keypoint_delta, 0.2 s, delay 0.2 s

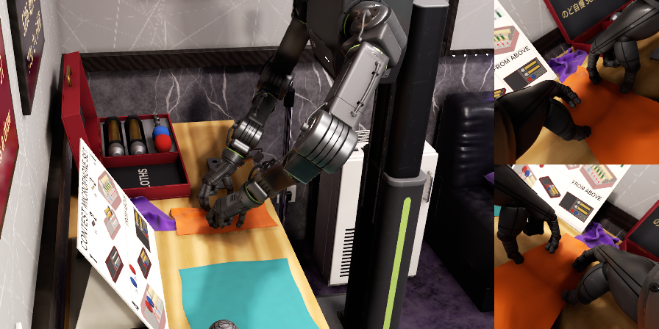R -47 896 1448, 7 96 -26, -91 -5 -40, 43, tips 13 11 105, 20 67 105, 6 67 106, -8 34 55, -18 33 50. L -21 896 1369, -3 97 26, 100 3 0, 43, tips 12 -12 104, 20 -67 106, 5 -67 105, -8 -34 55, -18 -33 50. Base. Camera 911, 1 47 88, 100 -3 0

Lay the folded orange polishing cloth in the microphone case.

R500502500492500497507501504t500505500i500495500m500495500r500500500l501500500 L500502500492499500507500500t500495500i500505500m500505500r500501499l501500499 B500500500
